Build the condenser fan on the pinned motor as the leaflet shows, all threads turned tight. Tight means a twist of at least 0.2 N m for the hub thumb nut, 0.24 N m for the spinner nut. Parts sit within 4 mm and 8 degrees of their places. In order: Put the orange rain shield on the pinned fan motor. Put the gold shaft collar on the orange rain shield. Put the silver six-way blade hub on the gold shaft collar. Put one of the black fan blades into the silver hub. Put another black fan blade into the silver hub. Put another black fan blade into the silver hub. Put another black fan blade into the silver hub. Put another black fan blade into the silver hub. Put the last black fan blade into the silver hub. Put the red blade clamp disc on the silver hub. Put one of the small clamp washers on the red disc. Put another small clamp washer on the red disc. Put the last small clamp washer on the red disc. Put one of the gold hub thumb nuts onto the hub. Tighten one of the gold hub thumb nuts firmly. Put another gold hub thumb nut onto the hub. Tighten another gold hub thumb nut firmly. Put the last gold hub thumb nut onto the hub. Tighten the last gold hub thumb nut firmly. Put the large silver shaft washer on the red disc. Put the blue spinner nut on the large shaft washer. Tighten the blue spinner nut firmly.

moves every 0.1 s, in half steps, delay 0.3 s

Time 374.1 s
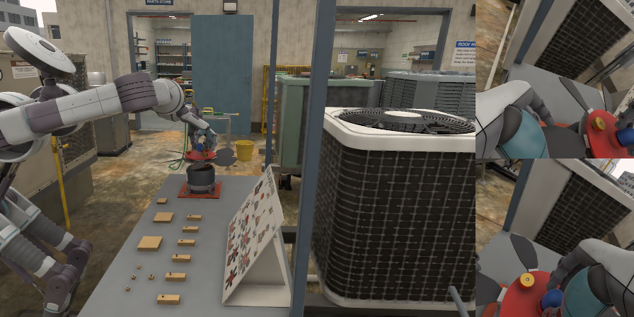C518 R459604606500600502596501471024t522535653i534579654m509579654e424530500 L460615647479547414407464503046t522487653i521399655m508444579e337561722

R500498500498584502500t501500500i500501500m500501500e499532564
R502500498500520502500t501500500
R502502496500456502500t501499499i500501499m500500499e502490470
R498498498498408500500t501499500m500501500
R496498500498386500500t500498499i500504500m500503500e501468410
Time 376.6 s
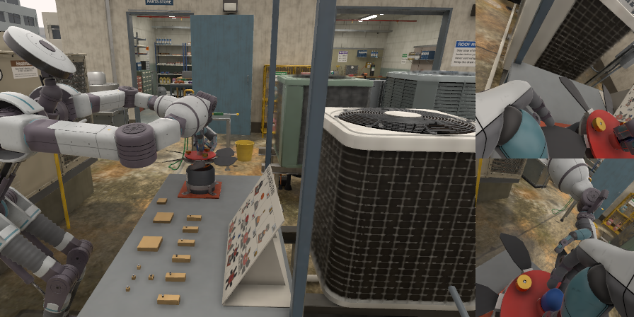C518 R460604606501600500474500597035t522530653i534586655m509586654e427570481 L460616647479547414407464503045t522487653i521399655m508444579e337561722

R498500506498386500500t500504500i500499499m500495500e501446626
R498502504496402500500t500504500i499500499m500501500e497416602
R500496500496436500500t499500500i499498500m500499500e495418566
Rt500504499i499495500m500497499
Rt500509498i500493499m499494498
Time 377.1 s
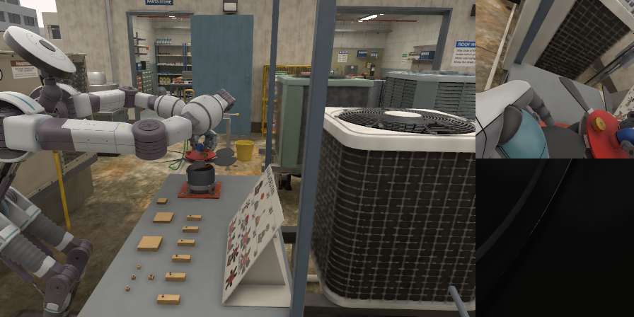C518 R460604606500600502409500541028t522533653i534581655m509583655e428569511 L460615647479547414407464503045t522487653i521399655m508444579e337561722

Rt500508498i500495499m500497499
Rt500509498i500495499m500497499
R500500500500522500500t500508498
R498500500500554500500
R498500498502586500500e507510400 Lt498490499
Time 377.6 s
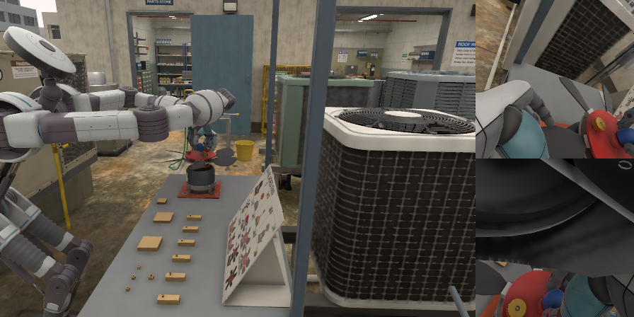C518 R460604606500600500400500506025t522534653i534579655m509581654e428559519 L460616647479547414407464503045t522487653i521399655m508444579e337561722

R500500498502608500500t501509498m500496499
R500500500502616500500t501511498i499495499e494496361
R500500500504614500500t502512497m499495498
R500498500504604500500e484472387
R500500500504594500500
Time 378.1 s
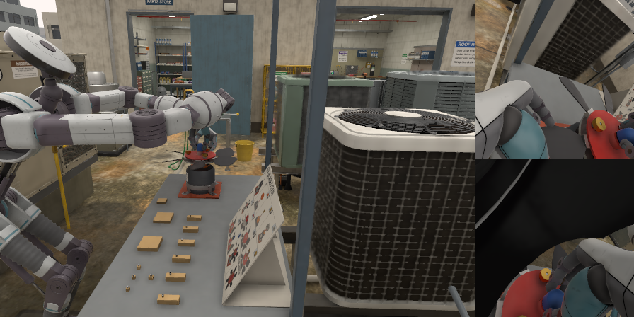C518 R460604606501600499411501546025t521534653i534578655m509581654e429560502 L460616647479547414407464503046t521487653i521399655m508444579e337561722

R502500502504586498500i498494498m500495499e481446428
R500500502504580498500
R500498500502574498500e482430467
R502500500502570500500 Lt500490500
R502500500502570500500e484424495
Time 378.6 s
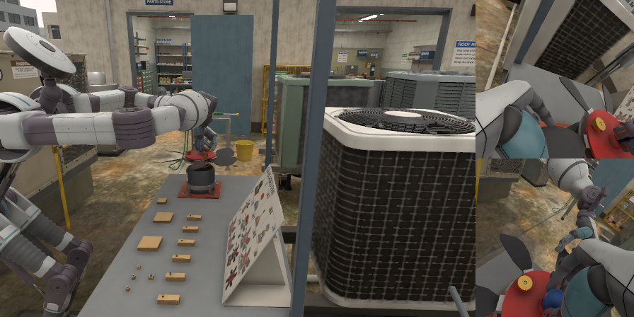C518 R459604607499600499491501600024t522534653i534578655m509580654e426552477 L460615647479547414407464503045t521487653i521399655m508444579e337561722

R502500500500570498500e492452505
R502500500500574498500e505506514
R502500500500580500500e517552519 Le502502500
R502500500500586500500
R502500500500592500500
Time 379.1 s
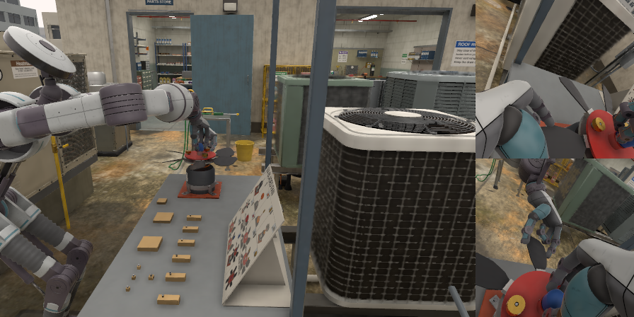C518 R459604607500600500551500586024t522534653i533578655m509580654e422536473 L460615647479547414407464503045t521487653i521399655m508444579e337561722

R502500500498600500500
R502500500498610500500e512480605
R502500500498616500500e505462621
R502500500498620500500e501468628
R502500498496624500500e490456638
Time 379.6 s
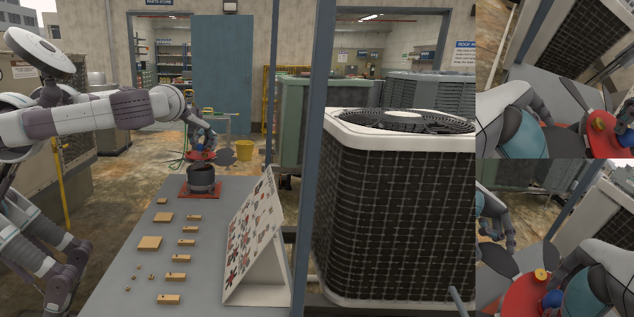C518 R459604607499600501597501526024t522534653i533578655m509580654e425540484 L460615647479547414407464503045t521487653i521399655m508444579e337561722

R502500498496626502500e474428642
R500500498496620502500t501508498i500497499m500498499e464424632
R500498498498604502500t501501500i500499500m500499500
R500498498498566502500t501500500i500501500m500501500e500528550
R500500498498500502500t500499500i500501500
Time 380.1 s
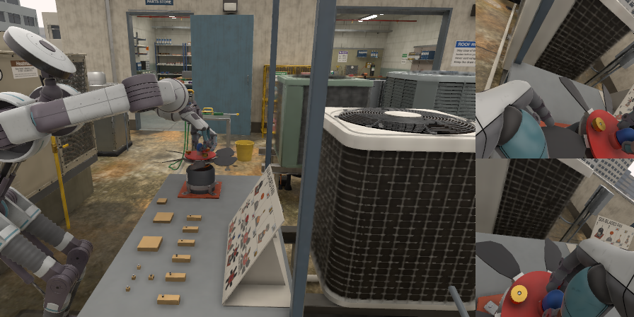C518 R460604607500600502578501437024t521534653i533577654m509579654e424530515 L460615647479547414407464503045t521487653i521399655m508444579e337561722

R500500498498440500500i500502500m500501500
R498498500498400500500t500499500
R496500500500382500500t499497500i500504500m500504500e501468402
R496500498500374500500
R496500498502374500500t500499500i500503500m500503500e499490374
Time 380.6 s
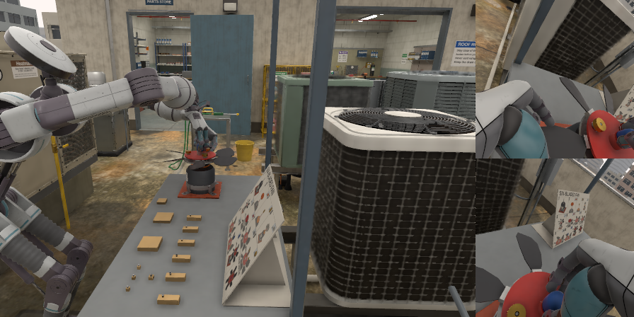C518 R460604607500600500545500411028t522531653i534579654m509581654e422528523 L460616647479547414407464503045t522487653i521399655m508444579e337561722

R498502498502378500500t500501500i500503500m500502500
R498498498502384500500e495518375
R498500498502392502500i500502500
R498498500502400502500e495534407
R500500500504410500500
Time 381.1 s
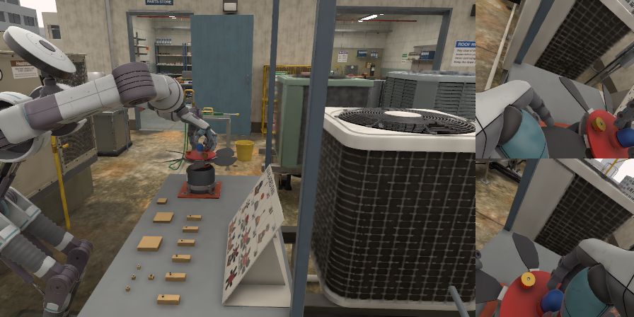C518 R460604607500600499600500495035t521529653i534584655m509585654e422524496 L460615647479547414407464503045t522487653i521399655m508444579e337561722

R502500500504416500500e496536440
R500502498504422502500
R502498500502426502500
R500500500502428502500
R502500502502428500500e514584497
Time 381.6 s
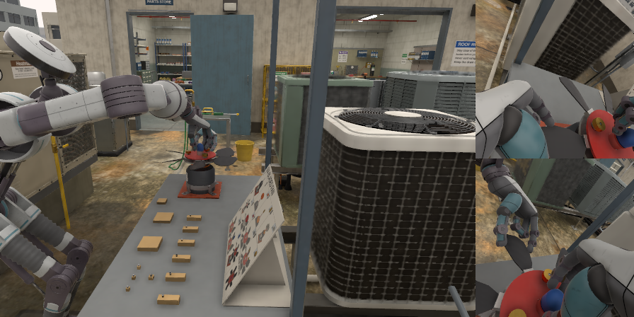C518 R459604606500600499570501571035t521530653i534586655m509586654e422532476 L460615647479547414407464503045t522487653i521399655m508444579e337561722

R502500500502428502500e519616511
R500500500502422502500e520642532
R500502500502414502500e518652559
R502504500500406502500e516622589
R500504502498398502500
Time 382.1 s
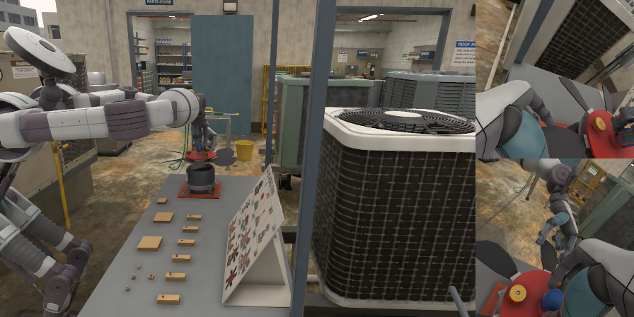C518 R460604606501600499515501599035t521530653i534586655m509586654e425550473 L460615647479547414407464503045t522487653i521399655m508444579e337561722

R500500504498392500500t500502500i500498500m500498500
R498498504498384500500t500505500i500495500m500495500e510484633
R498498504498382500500t500505500e504466635
R498498504498392500500t500504500i500495500m500501500e501434618
R500500502498410502500t500504500i500495500m500501500e495414592
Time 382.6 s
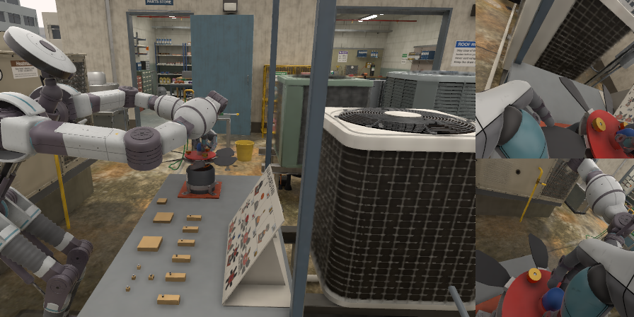C518 R460604606501600500437500577034t522530653i534585655m509585654e428574494 L460615647479547414407464503045t521487653i521399655m508444579e337561722

R500496502498446500500t499499500i500498500
Rt499504499m500496499
R500500500498496500500t500509497i499496498m500494498
Rt500513497i499495498m500493498
R500498502m500496499
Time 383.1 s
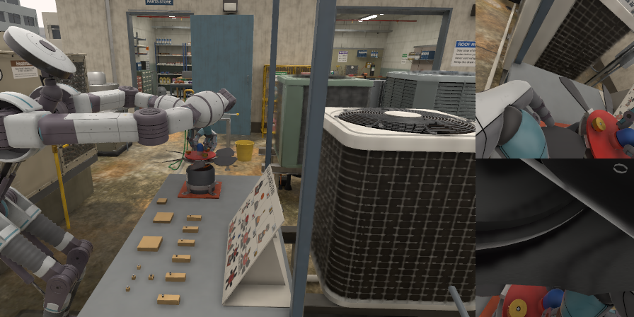C518 R460604607500600501400500507028t522534654i534580655m509584655e428561518 L460615647479547414407464503045t522487653i521399655m508444579e337561722

Rt500508498i499496499m500497499
hold
R498498500500518500500t500510498i499495499m500496499e502496478
R498498500500548500500t500511498i499494499m500495499
R498498498500580500500e507506408
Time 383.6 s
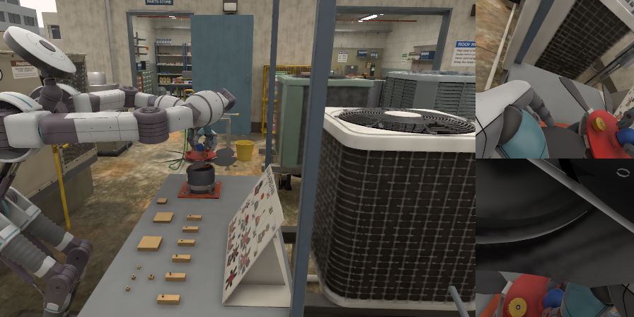C518 R460604606500600500400500505025t522535653i534580654m509581654e428560519 L460615647479547414407464503045t521487653i521399655m508444579e337561722

R498500498502604500500t500508498i500497499m499497499
R500500498502616500500t501509498i500497499e498500363
R500500500504614500500t501510498i499496499
R498498500504606500500t501512497i499495498m500495498e485474383
R498498500504596498500
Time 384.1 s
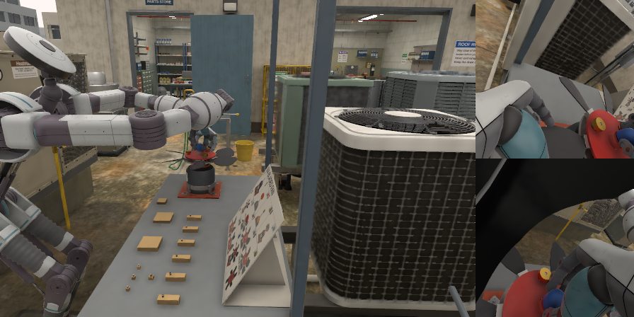C518 R459604606500600499420501561025t521534653i534579655m509581654e429561504 L460615647479547414407464503045t522487653i521399655m508444579e337561722

R500498500504588498500t502512497i499494498m500494498e482450422
R500498500504580498500i499494499
R500498500504574500500e483432461
R500498502502572500500
R500498502502572500500
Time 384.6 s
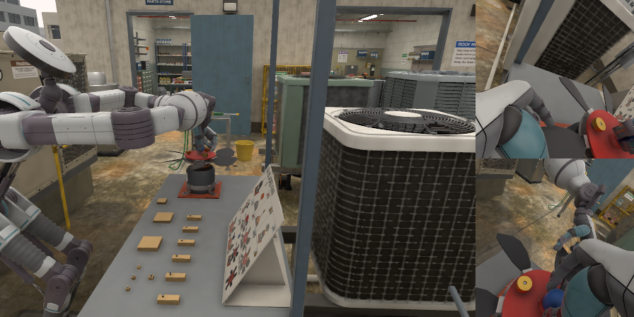C518 R459604606500600498488502599024t521535653i534579654m509581654e426554477 L460616647479547414407464503045t522487653i521399655m508444579e337561722

R500498502500570498500e492456501
R500500500500572498500e501496508
R500500500500578500500
R500500500500584500500
R500498502500592500500
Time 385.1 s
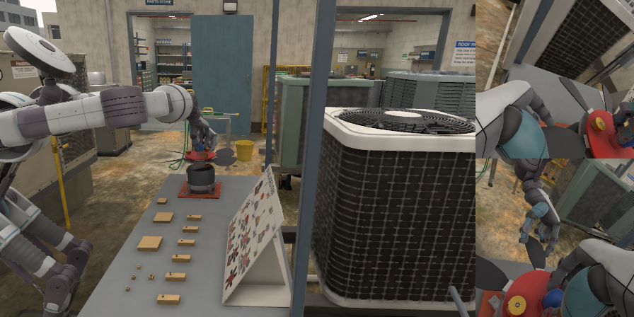C518 R459604607500600500555501584024t522535653i534579655m509581654e422538473 L460615647479547414407464503045t522487653i521399655m508444579e337561722

R500500502498598500500e508466583
R502500502498608500500
R502498502496614500500e507476619
R502500500496620500500e505488627
R502500500496624500500e500496632
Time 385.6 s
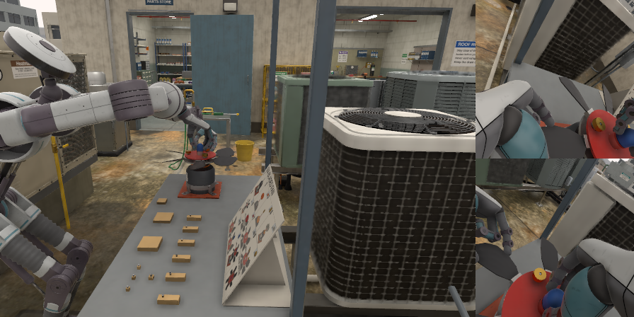C518 R459604607499600501598501520024t522535653i534579655m509581654e424534484 L460615647479547414407464503045t521487653i521399655m508444579e337561722

R502500500496626500500e486472635
R502500500496622502500t502509498i499496499m500496499e468440634
R500498500496608502500t501503500i500499500m500499500
R500498500498580502500t501500500i500501500m500501500e499532562
R500500498498514502500t500499500i500501500
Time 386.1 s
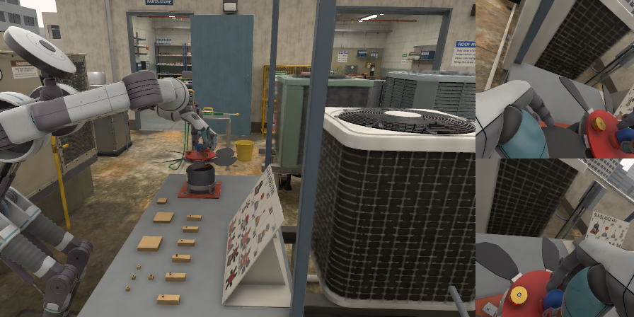C518 R460604607500600502573501432024t521534653i534578654m509580654e424530514 L460615647479547414407464503045t522487653i521399655m508444579e337561722

R500500498498452502500i500501500m500500499
R496498498498406500500t500499500i500502500m500501500
R494500498500384500500t499497500i500504500m500503500e503472400
R496500496500374502500t499496499i500504500m500503500e500472384
R498500496500376502500t500497500
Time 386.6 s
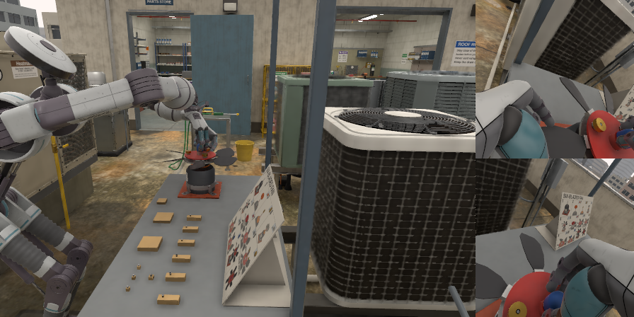C518 R461604607501600500550500413028t522532654i534580655m509582654e422529524 L460616647479547414407464503045t522487653i521399655m508444579e337561722

R498502498502378502500t500499500i500503500e499506372
R498502498502384502500t500501500
R498498498502390500500m500501500e494526385
R498500498504398500500
R500500498504408502500e496540421
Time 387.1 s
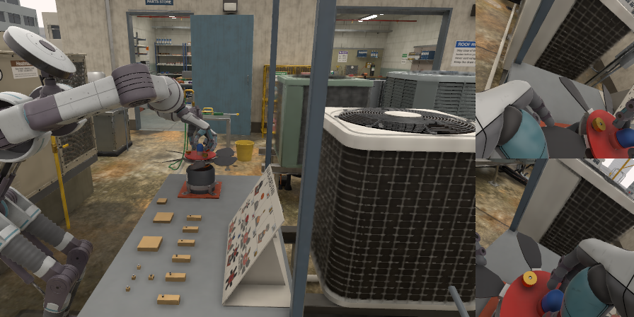C518 R460604607500600499600500501036t521529653i534585655m509585654e423525498 L460615647479547414407464503045t522487653i521399655m508444579e337561722

R502502498504416502500
R502500500502422502500e499538456
R502500498502426502500
R502500500502428502500
R502502500502430502500e513580493
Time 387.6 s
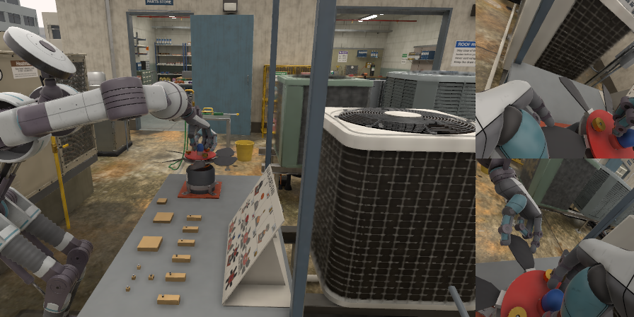C518 R459604607501600499567500574036t522530653i534586655m509586654e422532476 L460615647479547414407464503045t522487653i521399655m508444579e337561722

R502502502502428502500e518610507
R502502500502424502500e520638528
R502502500500416502500e518654555
R502502500500410504500e516632585
R500504502500400504500
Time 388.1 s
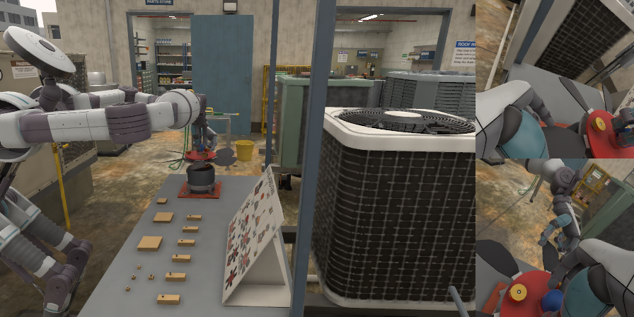C518 R459604607501600499510500600036t522530653i534586655m509586654e424549473 L460615647479547414407464503045t522487653i521399655m508444579e337561722

R500502502498394502500t500501500i500499500
R498500502498386500500t500504500i500495500m500496500e511488627
R498500502498380500500t500505500i500495500
R498500504498388502500i500495500m500496500e501442624
R498500504496406502500t500504500i500494500m500501500e497414600
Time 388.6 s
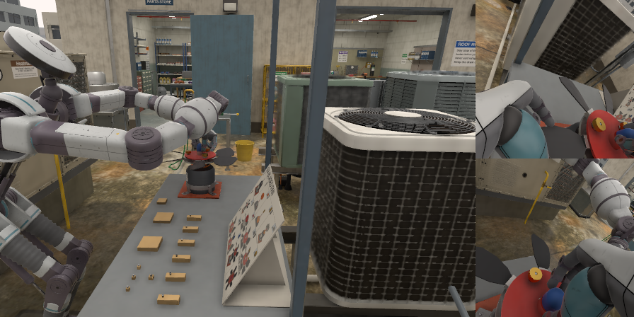C518 R460604606501600501432500574035t522530653i534585655m509586654e428574493 L460615647479547414407464503045t522487653i521399655m508444579e337561722

R500496502496440500500t499500500i500494500e495424562
R500496500t500503499i499497499m500499500
Rt500508498i499496498m500495499
Rt501513497i499495498m500494499
Ri499494498m500496499
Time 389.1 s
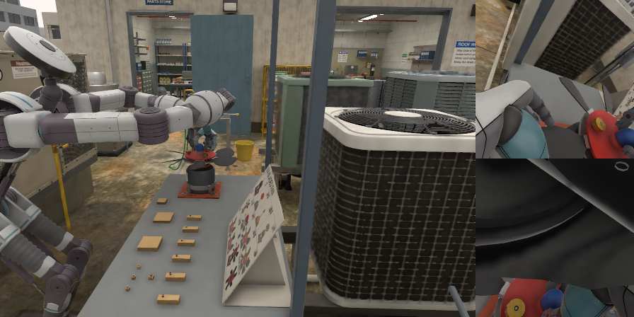C518 R460604607500600501400500506029t522533654i534580656m509584654e428561518 L460616647479547414407464503045t522487653i521399655m508444579e337561722

Ri499492498m500496499
R498498500500524500500t502509498e502490472
R500498500500556500500t502507498i499493498m500498499
R500498498500590500500t501509498e504498394
R500500496502612500500t502510498m500498499
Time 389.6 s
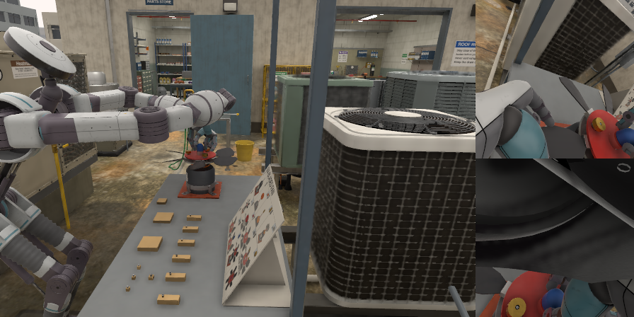C518 R460604607500600500400500507024t521535653i534580655m509579654e428560519 L460615647479547414407464503045t522487653i521399655m508444579e337561722

R500498496504618500500t502511497i499493498e494492357
R500498498504612500500t503511498i499492498m500497499
R500498498504604500500e484464391
R498498500504594500500i498492498
R498498500504586498500
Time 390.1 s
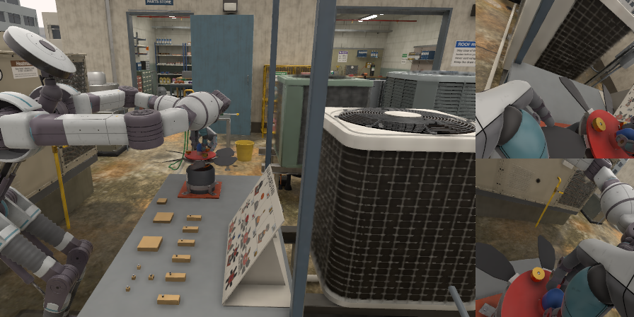C518 R460604607501600498439502579024t521535653i534580655m509580653e429558495 L460615647479547414407464503045t522487653i521399655m508444579e337561722

R498498500504578498500e482434449
R500498500504574498500
R500498500502572498500e481418487
R498500500502570500500
R498498502502568498500e481414515
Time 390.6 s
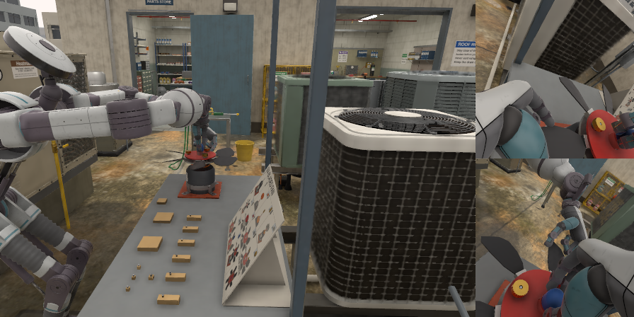C518 R460604606500600499512501599024t521535653i534580655m509579653e424546475 L460615647479547414407464503045t522487653i521399655m508444579e337561722

R500498500502568498500e482414529
R500498500500570498500
R500500502500574500500e492448550
R500500502500584500500
R500500502498592500500e496454586
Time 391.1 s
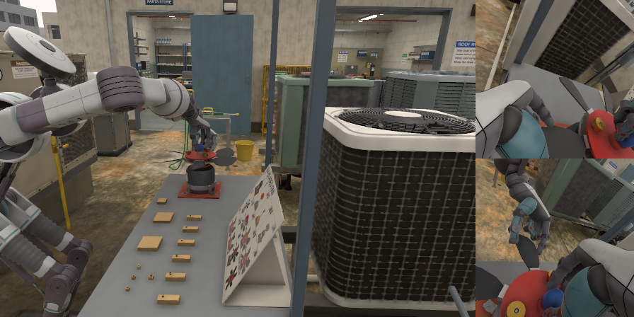C518 R459605606500600500562500578024t521535653i534580655m509579653e420526476 L460615647479547414407464503045t522487653i521399655m508444579e337561722

R500500502498602498500
R500500502498612498500t504511497e495466620
R502500502498620500500
R502500502496624500500e496498634
R502500502496624500500e497516628
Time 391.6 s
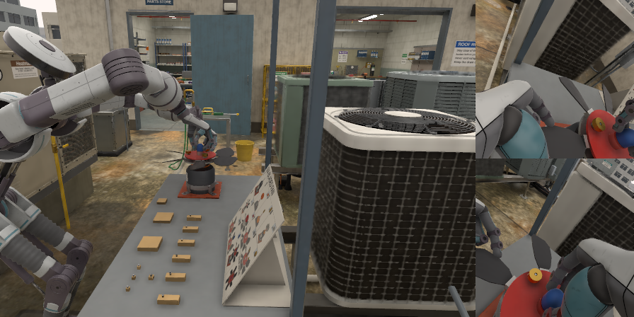C518 R459605606499600501600501505024t521535653i534580655m509579653e419515493 L460615647479547414407464503045t522487653i521399655m508444579e337561722

R502498502496624500500t503510498i499494498
R502498502498612502500t501504499i500498499m500499500e516574579
R502498500498588502500t501500500i500501500m500501500e529602544
R502500498498528502500t501499500e517554511
R500500498498462502500t502500500i500501500m500500499e499486480
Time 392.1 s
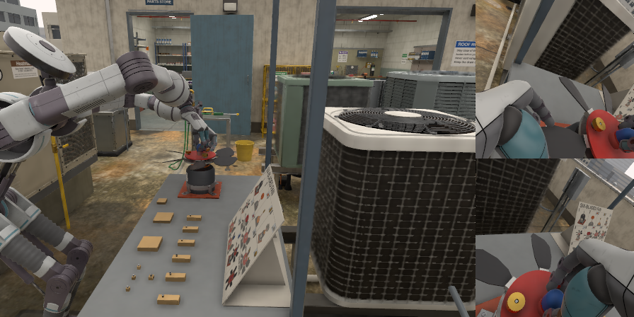C518 R459604607501600501552501415025t521534653i534579655m509579653e418516522 L460615647479547414407464503045t522487653i521399655m508444579e337561722

R496498500498412500500t501500500i500502500m500501500e492448447
R496500500498386500500t501499500i500504500m500503500e502472412
R498500498500376502500t500498500i500504500m500504500
R500502498500376502500e507504370
R500502498502378500500t500499500i500503500e501506372
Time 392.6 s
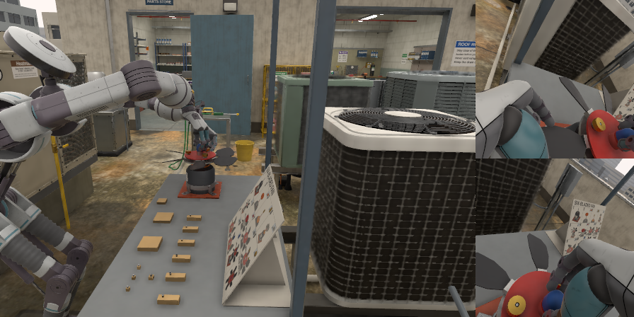C518 R460604607501600500563500422029t521532653i534581655m509581653e421523522 L460615647479547414407464503045t522487653i521399655m508444579e337561722

R498500500502382500500i500502500
R498498500502390500500i500501500m500501501e498532384
R498500498502396502500e497538400
R500502498502406502500
R502502498504414502500e499542436
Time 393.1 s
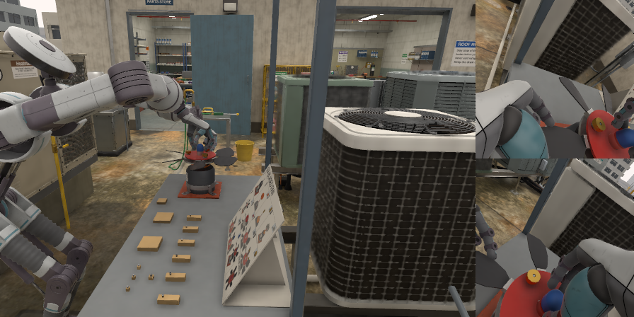C518 R459604607500600499599500517035t521530653i534586655m509585653e422523493 L460615647479547414407464503045t522487653i521399655m508444579e337561722

R502500500504422502500
R502498500504428502500
R502502500502430502500
R502502500502430502500e515584489
R502500500502430502500e520616503
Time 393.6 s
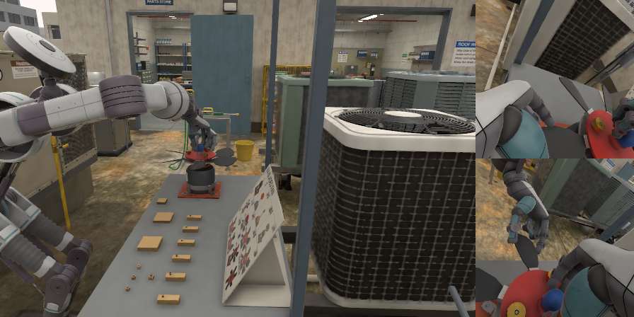C518 R459604606501600499564501577036t521530653i534586655m509586654e421531475 L460615647479547414407464503045t522487653i521399655m508444579e337561722

R502502500502428502500e521640520
R502504500500420502500e519656547
R502504500500410502500e517630575
R502504500500402502500
R500500502498396502500
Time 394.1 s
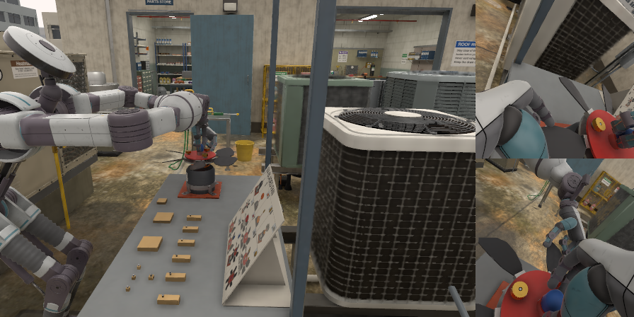C518 R459604607501600500501500600036t521530653i534586655m509585654e425554474 L460615647479547414407464503045t522487653i521399655m508444579e337561722

R500500502498388502500t500504500i500497500m500497500
R498500504498382502500t500506500i500495500m500495500e508480639
R498502504498386502500i500495500e503452631
R498498504496398500500t500504500i500495500m500495500e498420612
R500498502496428500500t500499500i500495500m500495500e493422574
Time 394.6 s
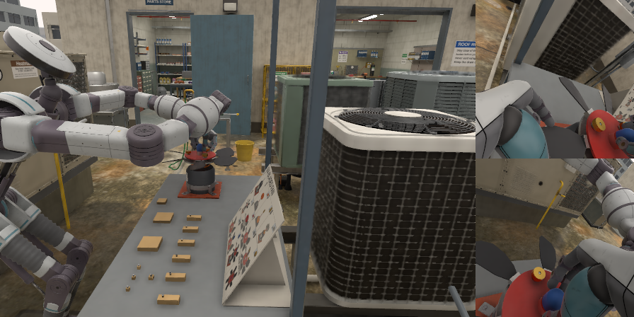C518 R460604606501600501429500571034t521530653i534585655m509585654e428572497 L460615647479547414407464503045t522487653i521399655m508444579e337561722

R500496500496464500500t500503499i500498499m500500499
Rt500508498i499497499m500499499
Rt500513496i499496498m500498498
Rt501513497i499495499m500496499
Ri499494499
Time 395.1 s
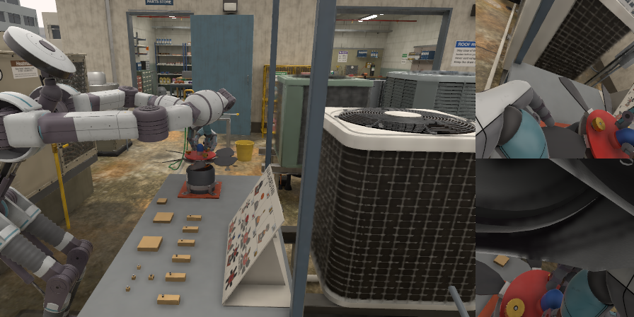C518 R459604607500600500400500505026t522533654i534580655m509579654e428559519 L460615647479547414407464503045t522487653i521399655m508444579e337561722

R498498498500516500500m500495499
R500500498500544500500
R500500498500572500500e506506418
R500500500502594498500
R500500500502608498500e499498370
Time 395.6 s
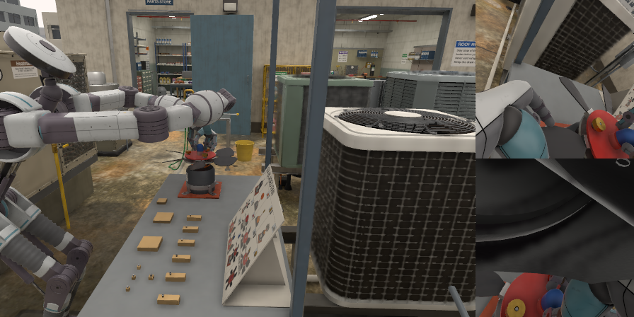C518 R460604607500600500401500512024t521535653i534580655m509579654e428559518 L460615647479547414407464503045t522487653i521399655m508444579e337561722

R502500498504612500500
R502500498504606500500e487478379
R502500498504600500500
R502500500504594500500e480448414
R502500500504588498500 Lt497490499
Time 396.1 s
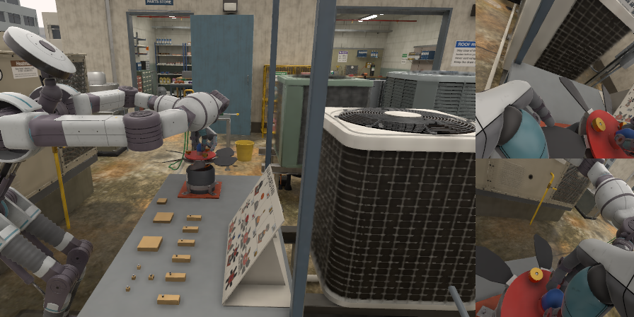C518 R460604607500600498444501583024t520535653i534580655m509579654e428559493 L460615647479547414407464503045t522487653i521399655m508444579e337561722

R500498500502580498500
R500500500502574498500
R502500500502570498500t504511497i499494498e483422489
R502500498500570498500e486434499
R500500500500570500500e498482506
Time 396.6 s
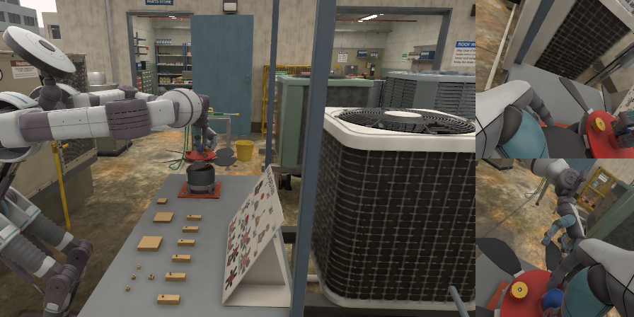C518 R460605607499600499518501598024t520535653i534580655m509579654e424546474 L460615647479547414407464503046t522488653i521399655m508444579e337561722

R502500500500572500500e507520511
R502500500500578500500
R502498500500584500500
R498498504500590500500e507468567
R498498504498590500500t504507499i499496499m500499499
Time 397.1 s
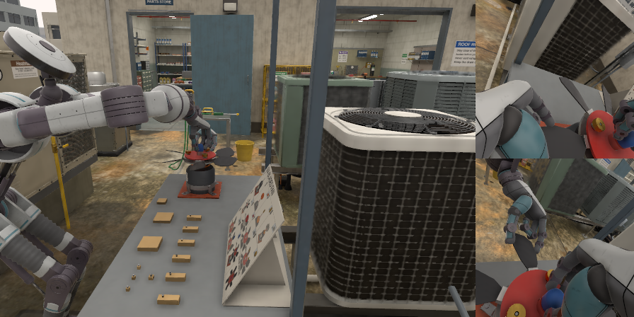C518 R460605606499600500571500570023t520535653i535580655m509578654e423538474 L460615647480547414407464503046t522488653i522399655m508444579e337561722

R498498504498582498500t503502500i500499500m500499500e506470583
R498498504498558498500t503499500i500501500m500501500
R498500506496508500500i500501500
R500502504496458502500t504500500i500501500m500502500
R502502500498424502500i500501500m500502500e495518435
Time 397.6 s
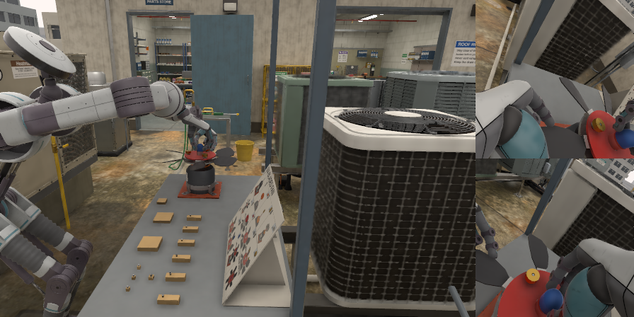C518 R460605606500600501600500505024t515534652i535580655m509577654e424533488 L460615647479547414407464503046t522488653i521399655m508444579e337561722

R500502500500410500500t501498500i500504500m500504500
R500500500502408500500t500498500m500504500e491528427
R500500500502412502500m500502500
R500500500502420502500t501499500m500503500
R500502500502424502500t502502500i499498500m500500501
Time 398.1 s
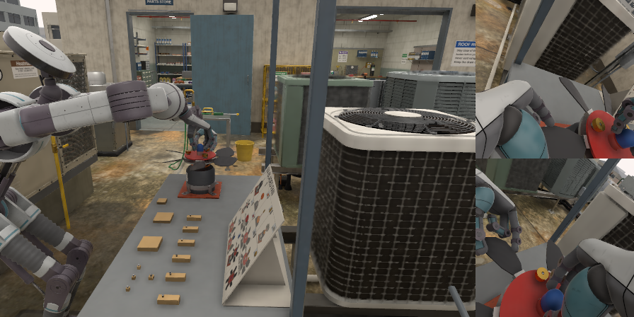C518 R459605606501600499587500550031t520531653i535584655m509582654e424535481 L460615647480547414407464503046t522488653i521399655m508444579e337560722

R502500500502428502500t501505500i499495500m500496500
R502500500502430502500i499495500e506548496
R500502502502432502500t500504500i500495500m500495500
R500502502502436502500t500499500i500499500m499500500
R500502502502452502500t501503499i500496499m500499499
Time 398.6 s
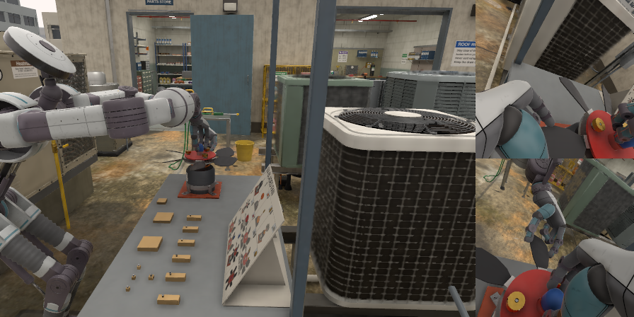C518 R460604606501600499536500593028t521533653i534582655m509582654e423545472 L460615647479547414407464503046t522488653i521399655m508444579e337561722

R500500500500474502500t501508498i499495498m500497498
Rt501511497i499494498
Rt500506499i499496499m500498500
Rt499506499
R500498500500514500500t500511498i499494499m500496499e497482492
